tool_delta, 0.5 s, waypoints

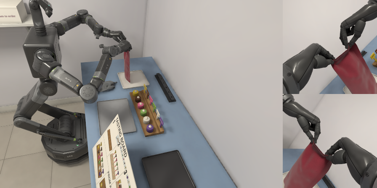R -55 639 1217, 38 74 55, 43 -67 61, 0, tips 14 41 125, 24 49 125, 7 51 126, -10 43 56, -22 42 51. L -88 640 1312, 66 74 -13, -73 67 15, 0, tips 17 -45 125, 27 -53 126, 6 -50 127, -10 -43 56, -22 -42 51. Base. Camera 1770, 5 66 75, 100 -7 0

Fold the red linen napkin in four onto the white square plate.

R515475483500496505500t506537480i494482491m497481489r500500500l500500500 L518522484498500501500t502463480i491520491m498519488r500500500l500500500 B500500500
